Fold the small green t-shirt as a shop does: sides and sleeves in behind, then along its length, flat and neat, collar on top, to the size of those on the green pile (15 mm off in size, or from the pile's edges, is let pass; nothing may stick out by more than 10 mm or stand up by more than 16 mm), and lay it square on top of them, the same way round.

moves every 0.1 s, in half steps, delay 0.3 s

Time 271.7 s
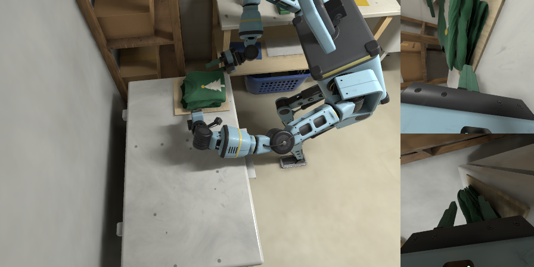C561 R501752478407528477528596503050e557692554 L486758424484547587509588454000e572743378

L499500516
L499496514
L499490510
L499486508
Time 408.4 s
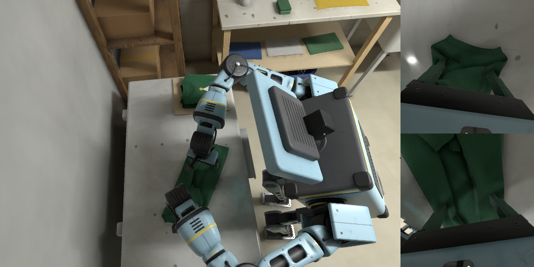C561 R496767361500600500408500539098e524697431 L476767312500600500408500539098e525711253

R507502487500524500500 L468502513500524500500
R505502486500524500500 L468502515500524500500
R505500486500524500500 L470502515500526502500
R508500485500526500500 L472502517500526502500
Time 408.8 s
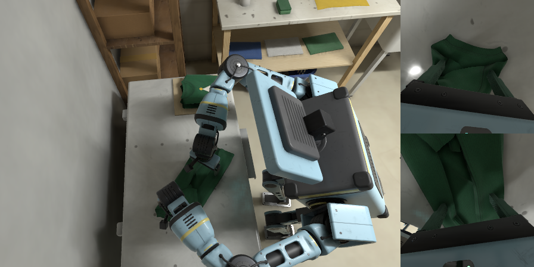C561 R498767358500600500417500555098e524696429 L469767314500600500417500555098e522712258

R506500485500526500500 L474502519500524500500
R506502485500526500500 L474502519500526500500
R506502485500526500500e504488484 L474502521500526502500
R504500484500524500500 L476502522500524502500
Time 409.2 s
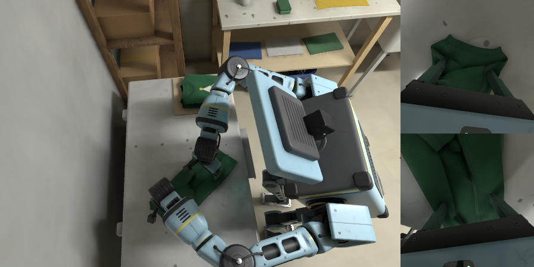C561 R499767355500600500429500570098e524695426 L462767317500600500429500570098e519713265

R504500484500524500500 L479502524500524500500
R504502484500524500500 L479502524500524500500
R504500484500524500500 L481502524500524502500e494498536
R504500484500524500500 L486502523500524502500e494494534
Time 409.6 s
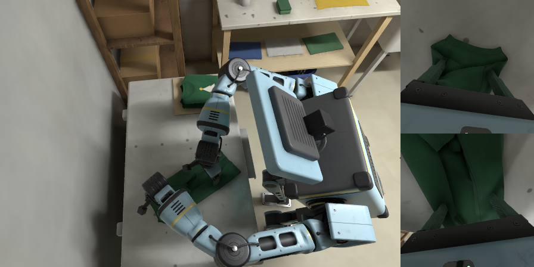C561 R500767352500600500444500583098e525693423 L457767322500600500444500583098e516714273

R504500484500524500500 L487502525500524500500
R502500484500522500500 L487502525500522500500
R501500486500522500500 L489502525500522500500
R503502486500520500500 L492502523500522500500
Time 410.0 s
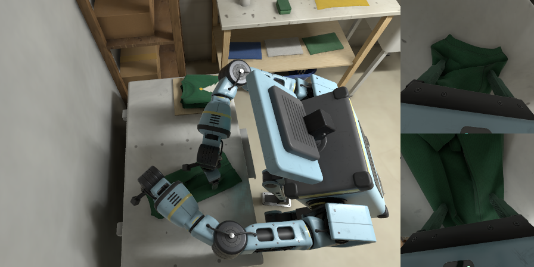C561 R501767348500600500461500592098e525692419 L453767327500600500461500592098e515714282

R503500486500520500500 L494502523500520500500
R501500486500520500500 L495502524500518502500
R501502488500518500500 L497502524500518502500
R501502490500518500500 L498502522500518500500
